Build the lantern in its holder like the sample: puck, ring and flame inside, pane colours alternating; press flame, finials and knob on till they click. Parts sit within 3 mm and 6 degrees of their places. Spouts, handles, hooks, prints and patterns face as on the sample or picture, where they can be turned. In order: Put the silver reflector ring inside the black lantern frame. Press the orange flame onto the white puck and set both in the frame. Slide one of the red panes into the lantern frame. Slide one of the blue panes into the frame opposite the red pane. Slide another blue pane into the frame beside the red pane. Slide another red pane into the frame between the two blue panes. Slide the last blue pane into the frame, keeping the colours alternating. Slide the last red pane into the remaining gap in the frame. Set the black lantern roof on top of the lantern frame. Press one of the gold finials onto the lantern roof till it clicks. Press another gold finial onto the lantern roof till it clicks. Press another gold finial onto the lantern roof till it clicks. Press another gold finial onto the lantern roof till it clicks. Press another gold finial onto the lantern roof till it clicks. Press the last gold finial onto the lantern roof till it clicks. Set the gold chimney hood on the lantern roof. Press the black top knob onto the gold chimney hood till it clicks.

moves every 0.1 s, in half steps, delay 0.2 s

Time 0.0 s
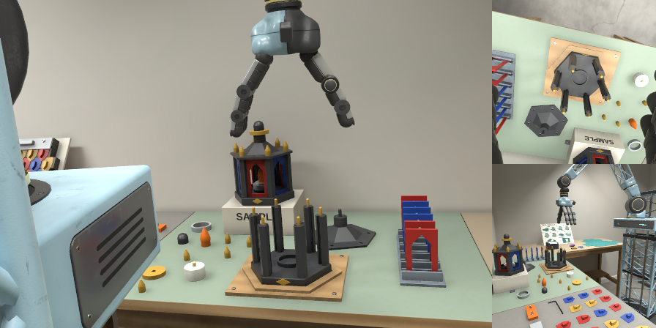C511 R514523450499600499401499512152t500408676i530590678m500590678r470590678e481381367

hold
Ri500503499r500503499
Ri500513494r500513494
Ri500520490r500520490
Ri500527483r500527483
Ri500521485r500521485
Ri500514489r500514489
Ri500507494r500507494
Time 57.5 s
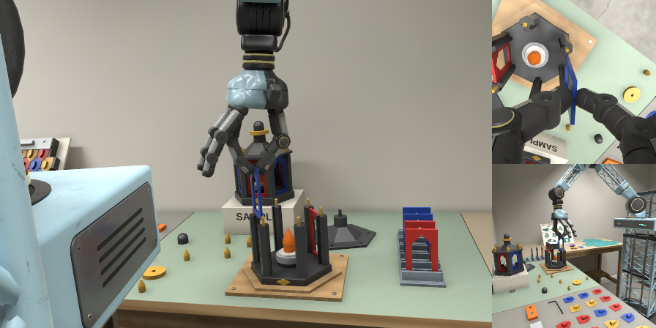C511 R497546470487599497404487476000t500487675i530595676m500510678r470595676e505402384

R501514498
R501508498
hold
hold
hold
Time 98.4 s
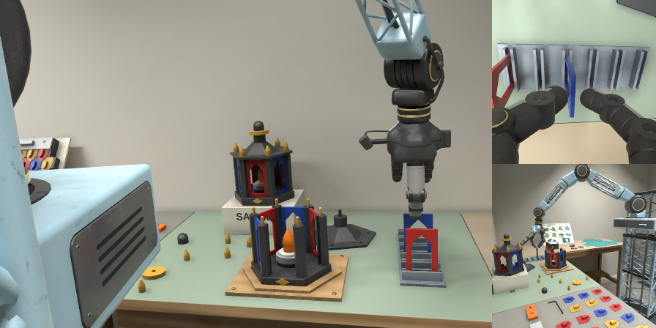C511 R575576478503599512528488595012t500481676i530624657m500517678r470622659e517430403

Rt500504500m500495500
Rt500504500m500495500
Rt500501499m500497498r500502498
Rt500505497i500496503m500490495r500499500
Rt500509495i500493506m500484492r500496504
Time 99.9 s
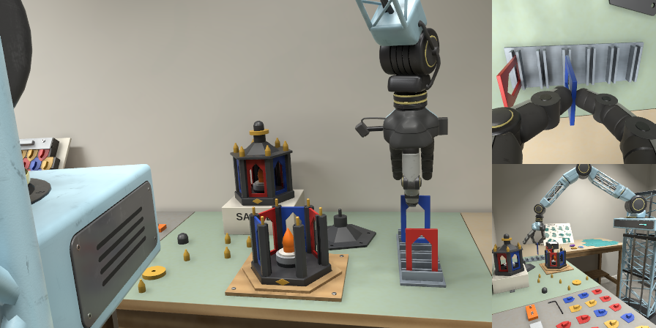C511 R573568477505599512536487592000t500487675i530605672m500510677r470604672e513424402

R463476491499540502500i500495502
R463476491499540502500i500495502r500495502
R465476491500540500500r500495502
R464476493498540499500
R462476492498540499500
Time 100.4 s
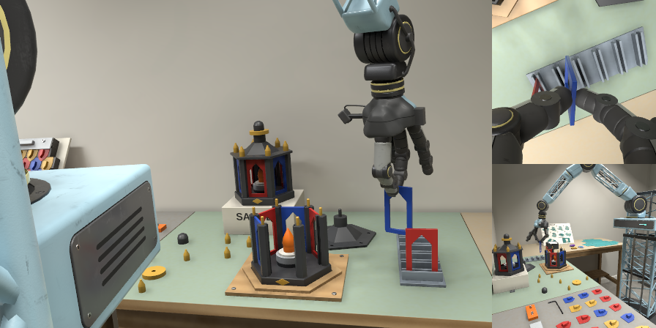C511 R564562475508599510566487574000t500487675i530597675m500510677r470598675e500415405

R462476494500540500500
R463476491500540500500
R465474491500540500500
R464476493498540499500
R462476492497540501500
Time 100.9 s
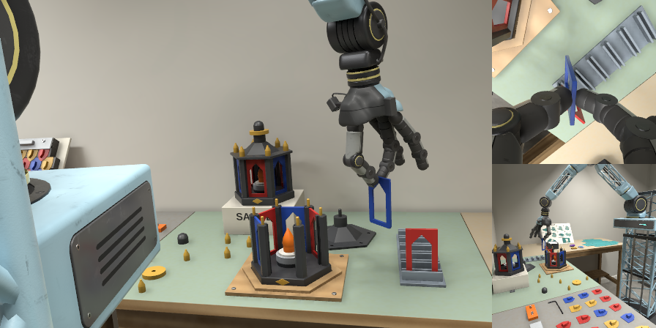C511 R555555473512599507588487546000t500487675i530595676m500510677r470595676e486409408

R462476492499540502500
R465476491500540500500
R465476491500540500500
R462476492498540499500
R464476493498540499500
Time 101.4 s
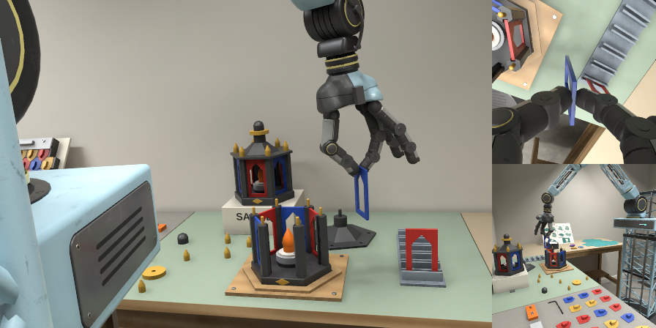C511 R546549471513599502598487512000t500487675i530595676m500510677r470595676e473405409

R462476492498540499500
R464476493500540500500
R463476491500540500500
R465476491500540500500
R464476493499540502500
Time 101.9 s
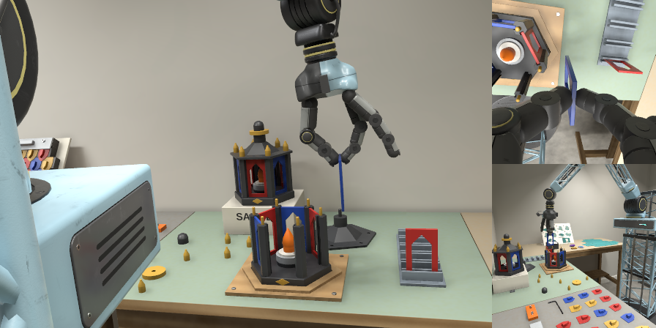C511 R537543469513599497596486477000t500487675i530595676m500510677r470595676e460402410

R464476493497540501500
R465476491497540501500
R465478491500540500500
R469492493500536500500
R473516492498530499500
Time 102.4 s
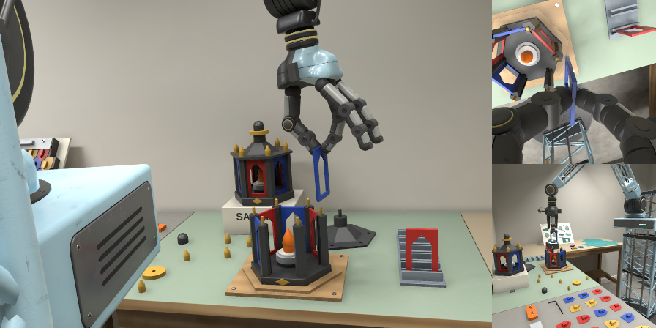C511 R528537466511599492582487444000t500487675i530595676m500510677r470595676e450401410

R482534498497520501500
R492536499500510500500
R499524497
R501512498
hold
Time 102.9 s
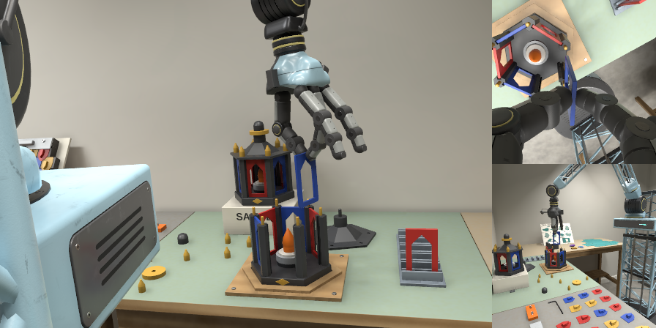C511 R522541465509599490567486427000t500487675i530595676m500510677r470595676e445403412

hold
hold
R501504498499500502500
R502512501501500503500
R502518501501500503500
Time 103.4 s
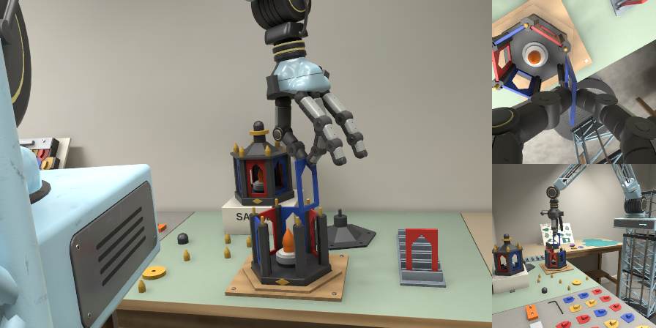C511 R522542465509599490567486427000t500487675i530595676m500510677r470595676e445403413

R500520500
R498520499
R500520500
R501518498
R501514498
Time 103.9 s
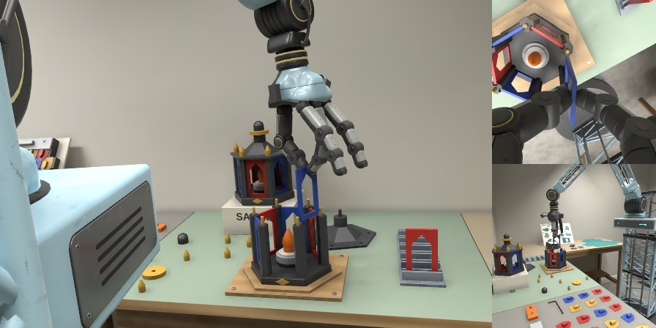C511 R522547465508599490567487427000t500487675i530595676m500510677r470595676e447405414

R500508500
hold
hold
hold
R500510500
R500526500
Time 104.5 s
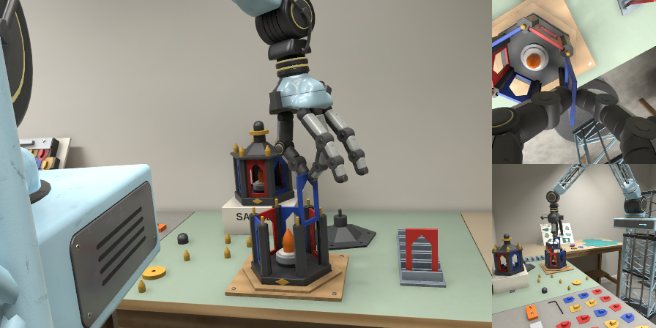C511 R522549465508599490567487427000t500487675i530595676m500510677r470595676e448407416

R500550500
R500566500
R500576500
R500574500
R500560500
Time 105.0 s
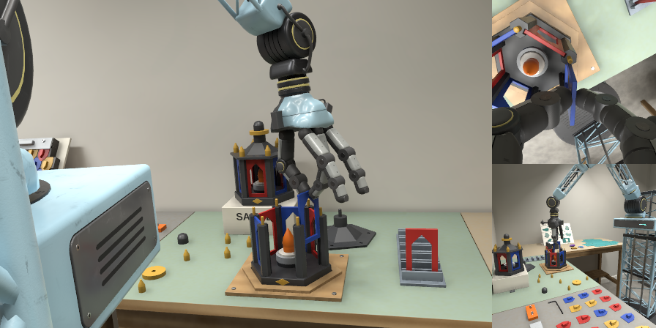C511 R522560465508599490567487427000t500487675i530595676m500510677r470595676e449411420

R501544498
R498530499
R498522499
R500512500
hold
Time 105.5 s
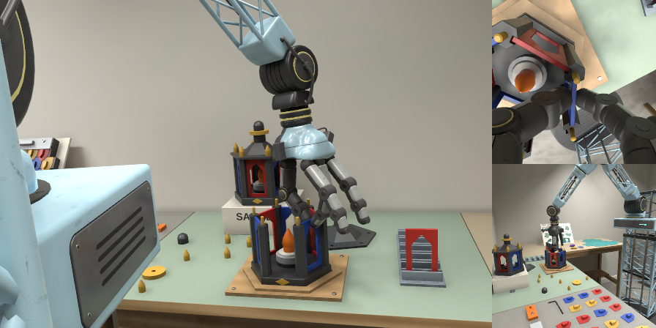C511 R522573465508599490567487427000t500487675i530595676m500510677r470595676e453419425

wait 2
Rt500505498m500492497
Rt500501500m500499500
Rt500499500m500501500
hold
Rt500498500m500500499
Rt500498500
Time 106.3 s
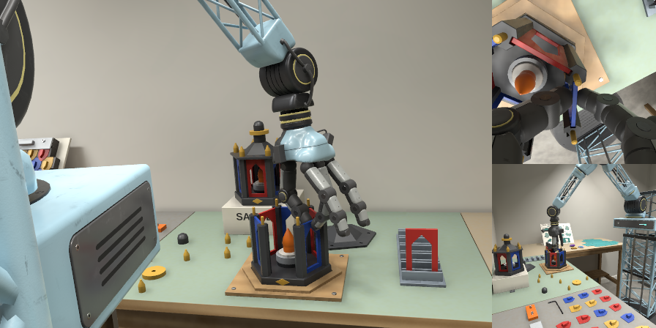C511 R522573465508599490567488427002t500487675i530595676m500512678r470595676e453420426

Rt500496500m500503500
Rt500496500m500503500
Rt500498500i500505497m500503500r500506497
Ri500516492m500503500r500517491
Rt500499501i500517491r500520489
Ri500516490r500519488
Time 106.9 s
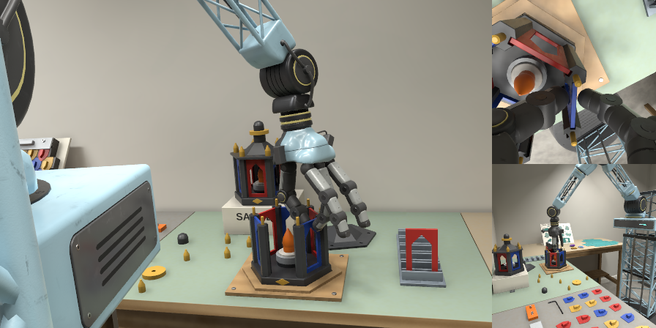C511 R522574465508599490567487427009t500482675i530596675m500515677r470595676e453420426

R500494500i500514490m500501501r500514490
R500484500i500512491r500509492
R500466500r500505495
R500444500i500503497r500503497
R510438497500506500500i500502498
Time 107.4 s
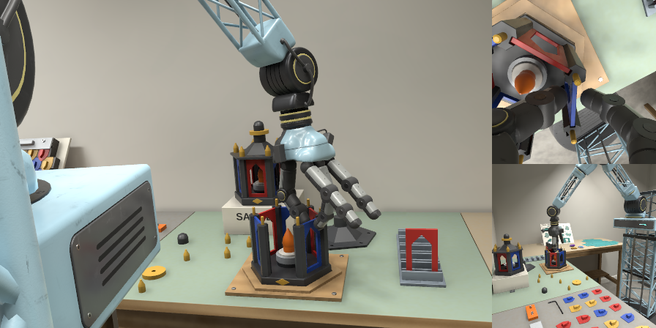C511 R522572465508599490567487427013t500481676i530621660m500517678r470621660e453419425

R528448493499518502500i500503497
R550472491499528502500i500504496
R563494491500534500500
R565508490500538500500
R564514487500540500500i500503497
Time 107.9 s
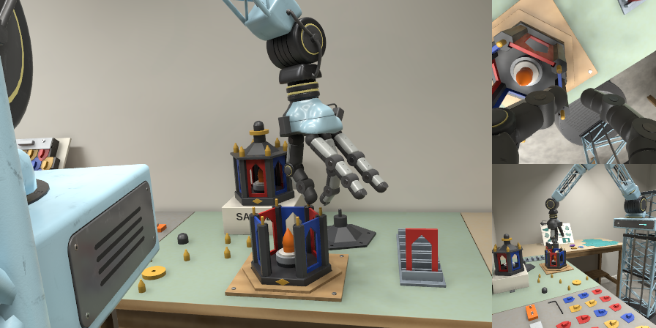C511 R527560464506599490559488420013t500481676i530622659m500517678r470624657e453414422

R566514488500540500500
R569514487500538500500i500503497
R566512488500538500500
R566512488501538498500
R566512488501538498500i500503497
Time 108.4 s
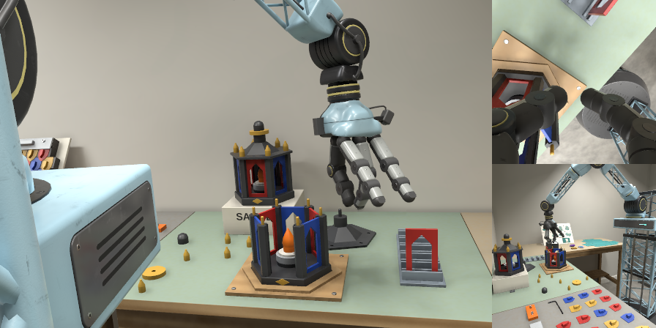C511 R544563461502599488529488405013t500481676i530621660m500517678r470625657e462422426

R564512487501538498500
R567512486500538500500
R566512488500538500500i500503497
R562514489502536501500
R553514490503532499500i500503497
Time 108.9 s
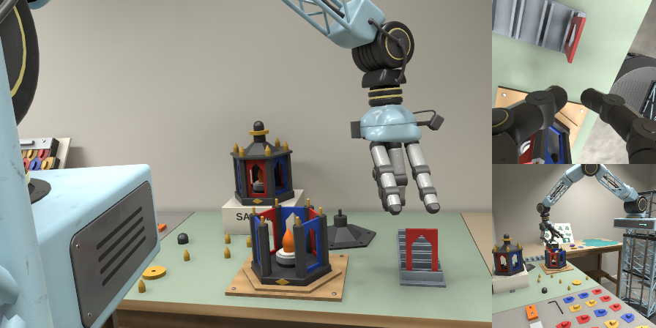C511 R560566458499599487495487401013t500481676i530620661m500517678r470625657e473432430

R537514492501522498500i500503497
R520520497i500506494
R506518502500502500500
R500510500
hold
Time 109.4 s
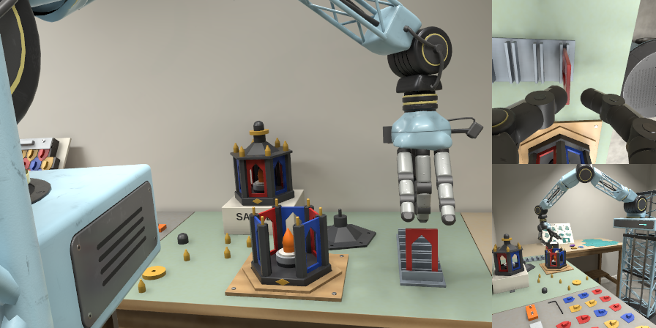C511 R572570456496599488473487405013t500481676i530618663m500517678r470624657e482440431

hold
hold
R502508501
R504516501501502498500
R504526501
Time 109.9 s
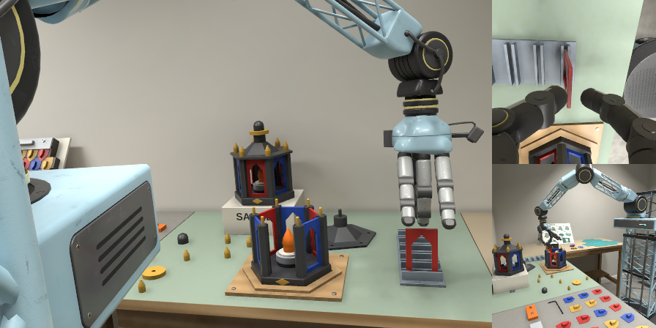C511 R572571456496599488473488405013t500481676i530619662m500517678r470624657e483441431

R504528501t500502500m500498500
R503526499t500505500m500494500
R501520498t500505500
Rt500505500m500494500
R497502501t500505500m500494500
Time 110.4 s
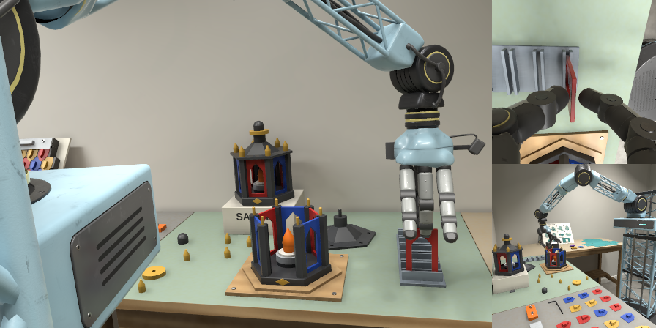C511 R573578456497599488472488405007t500483676i530619662m500514679r470624657e484444432

R499500502t500501500m500498499
Rt500504498i500504496m500492496r500498502
Rt500508496i500501499m500486493r500494505
Rt500511494i500497503m500482491r500493506
Rt500511495i500494504m500483492r500492506
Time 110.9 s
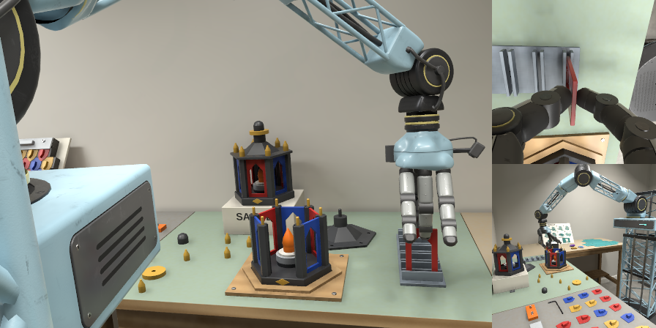C511 R573578456497599488472488405001t500486676i530618662m500510678r470624658e485445432

R500494500i500494504m500483492r500492506
R500484500i500494504r500492506
R498468499i500492505r500492505
R496454499i500492505r500492505
R481442499i500493504r500492505
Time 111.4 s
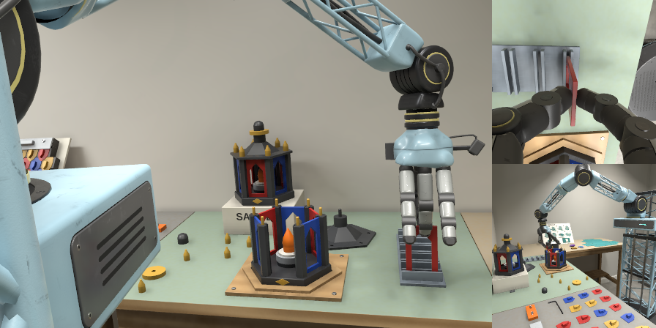C511 R573577456497599489472488405000t500487675i530610669m500510678r470612667e484444432

R459432502i500495503r500492505
R434428506i500496502r500492504
R421426507i500497501r500493503
R415428505
R413430504i500497501r500497502
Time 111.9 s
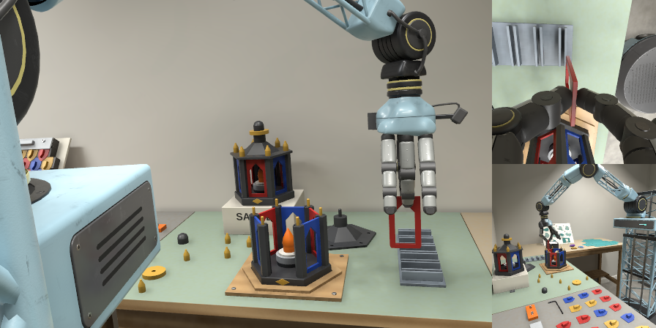C511 R563561457497599489472489405000t500487675i530600674m500510678r470599674e476433429

R409434505499502502500i500496502r500498501
R405440508
R402450506
R397460507
R393472507497502501500
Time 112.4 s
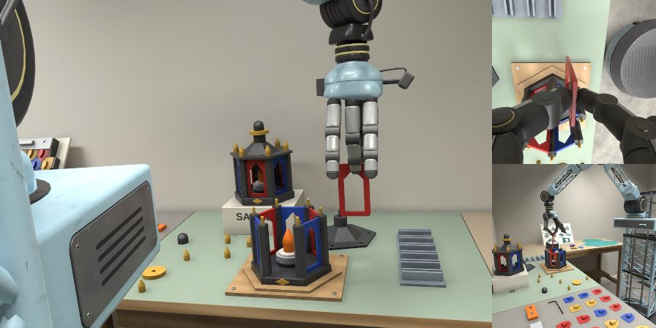C511 R541544459497599489471489405000t500487675i530596676m500510678r470595676e456416423

R393480507
R399492508
R412500506e440488484
R437510502
R467518503
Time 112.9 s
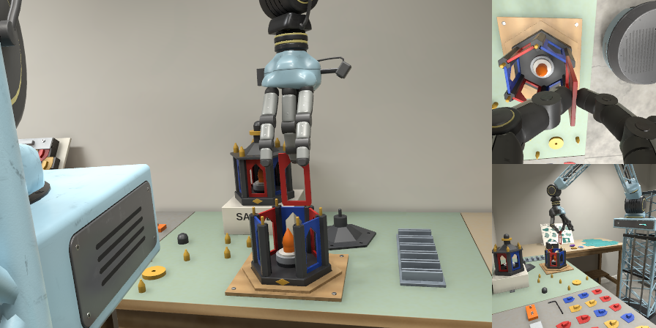C511 R514539460497599489470488405000t500487675i530595676m500510678r470595676e438406416

R491518501
hold
hold
hold
hold
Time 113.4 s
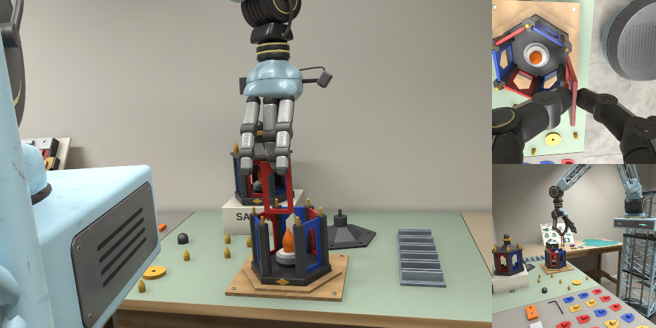C511 R508542461496599488470488405000t500487675i530595676m500510678r470595676e432407416

hold
R500506500
R500514500
R502520501
R502520501
R500520500
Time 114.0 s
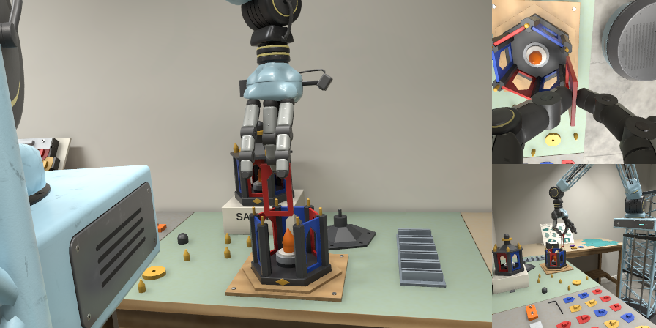C511 R508544461496599488470488405000t500487675i530595676m500510678r470595676e432408416

R498518499
R500518500
R500516500
hold
hold
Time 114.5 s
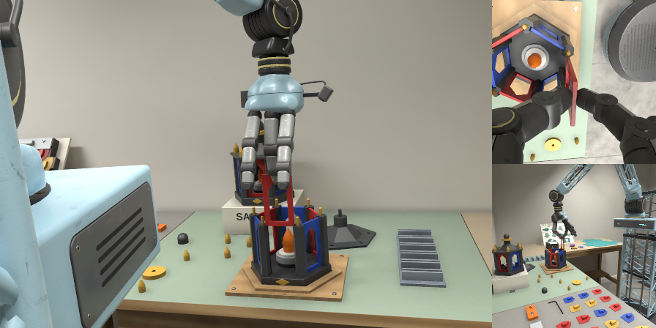C511 R508549461496599488470488405000t500487675i530595676m500510678r470595676e433410418

hold
R500512500
R500526500
R500548500
R500564500
R500576500
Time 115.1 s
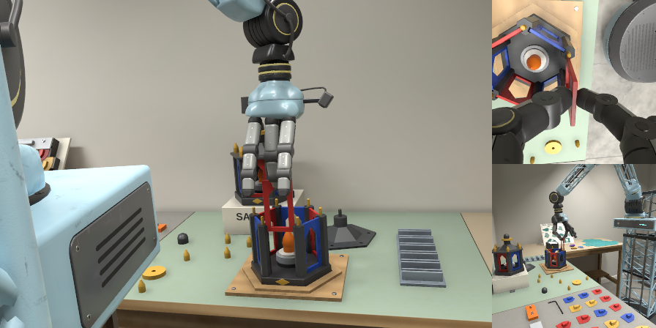C511 R508552461496599488470488405000t500487675i530595676m500510678r470595676e434412420

R500574500
R501560498
R500546500
R500530500
R500522500
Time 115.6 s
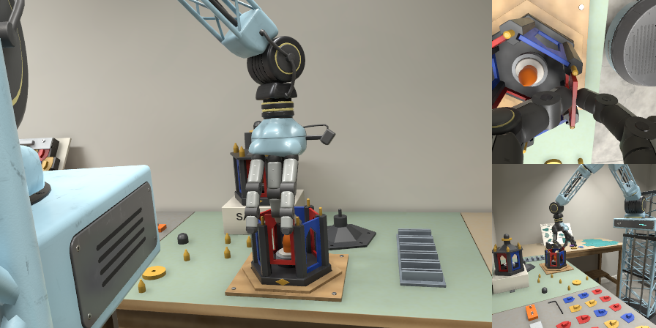C511 R508569461496599488470487405000t500487675i530595676m500510678r470595676e437421427

R500512500
hold
hold
Rt500508497m500487495
Rt500503499m500495498
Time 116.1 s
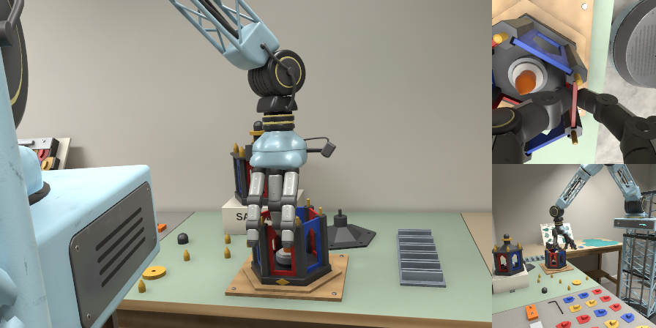C511 R508573461496599488470488405000t500488675i530595676m500510678r470595676e439424429

Rt500499500m500501500
hold
Rt500499500
Rt500499500m500500499
Rt500497500m500502500
Rt500495500m500504500
Rm500503500
Rt500498500i500513493m500503500r500514493
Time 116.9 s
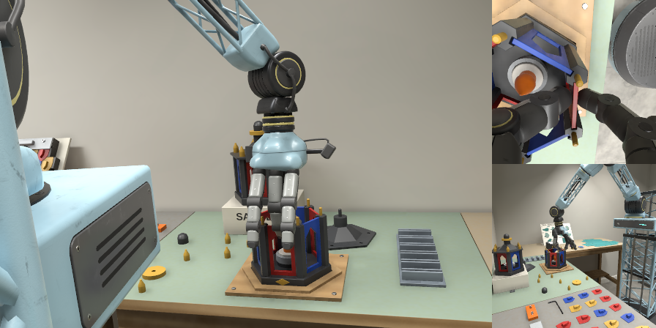C511 R508574461496599488470488405004t500485675i530595676m500513678r470595676e439424429

Rt500499500i500517491r500517491
Ri500517490r500517490
R500496500i500515490r500516489
R500488500i500511491r500513490
R500476500t500497500i500510492m500502500r500509492
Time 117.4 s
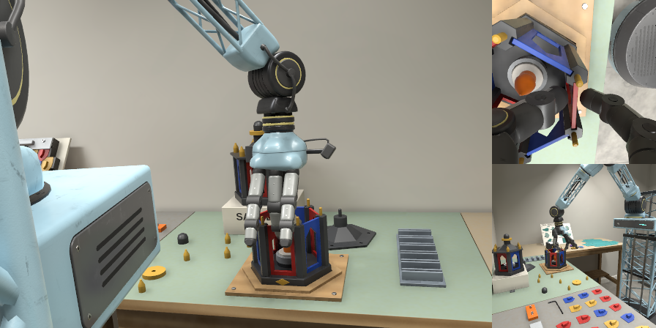C511 R508574461496599488470488405012t500482675i530611668m500517678r470610668e439424429

R503456503500498500500t500494500m500506500
R508442512500494500500t500491500m500509500r500503497
R523448536502482501500t500489500i500501499m500511500r500503497
R537466561503470499500t500489500m500511500r500503497
R548480579503462499500r500503497
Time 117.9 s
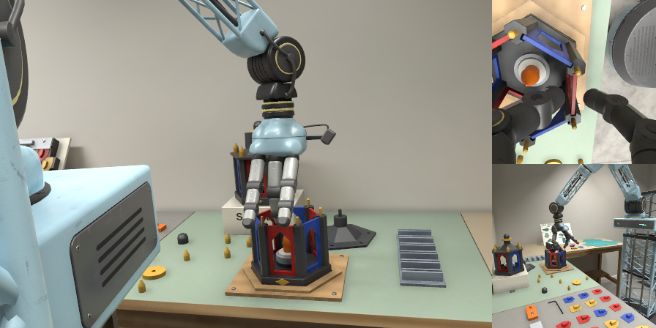C511 R509566462497599488472488405022t500477675i530624657m500522678r470619662e437420426

R551482583503460499500r500503497
R549482580504460501500i500502498
R550486578504460501500
R550496578504460500500
R549504580504462500500i500503497r500506495
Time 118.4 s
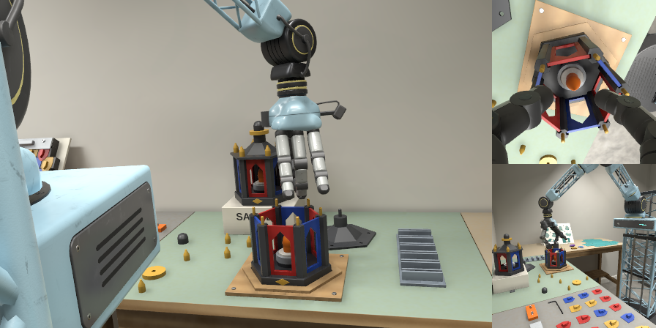C511 R520559480500599490502490401043t500466675i530623659m500532678r470616664e445424429

R549516580504462500500
R550526578504460501500
R550536578506460502500r500505496
R549540580506460502500r500505496
R549544580506462500500r500505496
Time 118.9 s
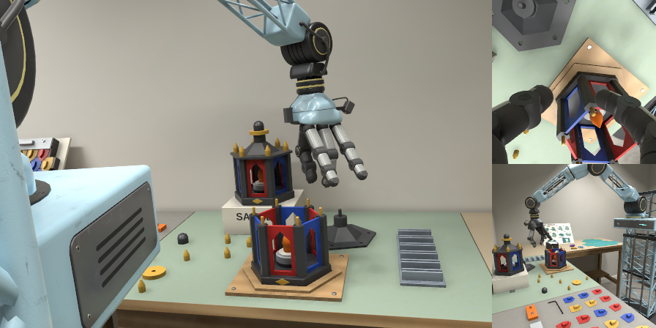C511 R533561500502600492536492407044t500466675i530623659m500533678r470618663e459436435

R549548576504464500500r500504496
R536556558504472501500
R524560539504480501500r500503497
R510552519
R504536508
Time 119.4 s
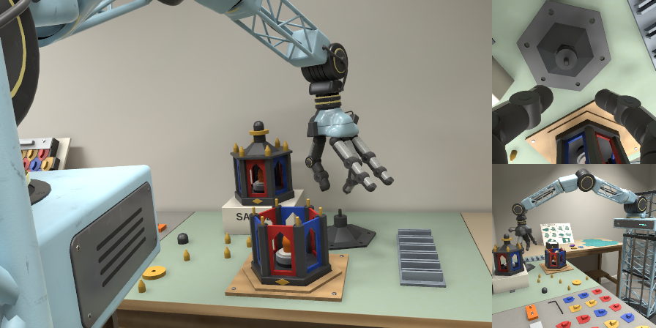C511 R545572519503600495564494423044t500466675i530622659m500533678r470622660e476458440

R499518502r500504496
Rr500504496
hold
Rr500503497
hold
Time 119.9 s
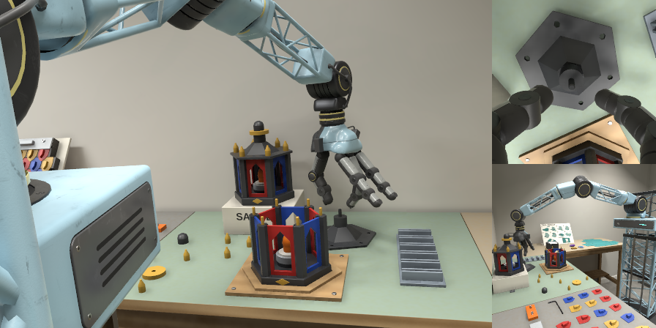C511 R546581521503600496567495426044t500466675i530622659m500533678r470622659e479465441

R500504500500498500500
R501512503
R503522503502498501500
R503534503
R502540501r500503497
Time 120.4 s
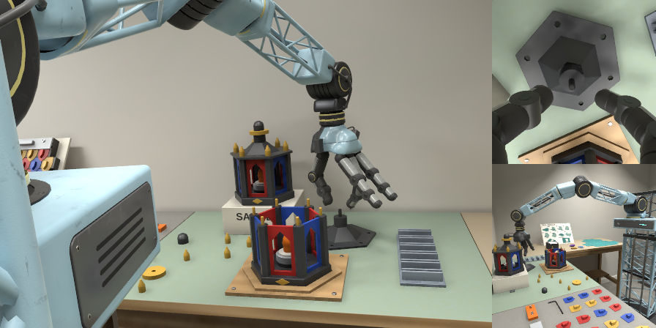C511 R546582521503600496568495427044t500466675i530622659m500533678r470621660e479466441

R500542500
R500534500t500503500i500502498m500497500
R500524500t500504500m500495500r500504496
R500514500
R500508500t500504500m500495500
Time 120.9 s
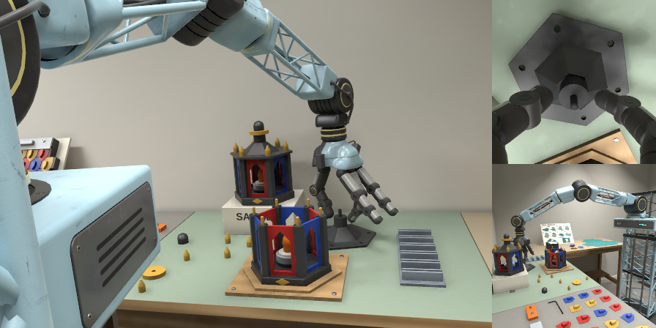C511 R547591522503600497568496427043t500466675i530622659m500532678r470620661e481472441

Rt500504500m500495500
hold
R500498500t500504500m500495500
Rt500499500m500499500
Rt500509497i500501499m500484494r500503497
